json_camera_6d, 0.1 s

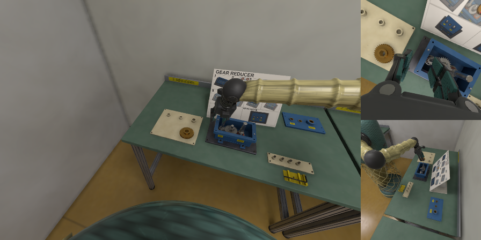R 192 -16 741, -2 39 92, 99 11 -3, 50. Base. Camera 668, 0 -70 -72
{"arm": {"position": [0.192, -0.016, 0.741], "rotation": [0.111, -0.912, 0.394, 0.994, 0.109, -0.029], "gripper": 0.050}, "base": [0.000, 0.000, 0.000]}

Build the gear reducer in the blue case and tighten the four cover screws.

{"arm": {"position": [0.140, -0.009, 0.752], "rotation": [0.172, -0.851, 0.497, 0.985, 0.152, -0.081], "gripper": 0.050}, "base": [0.000, 0.000, 0.000]}
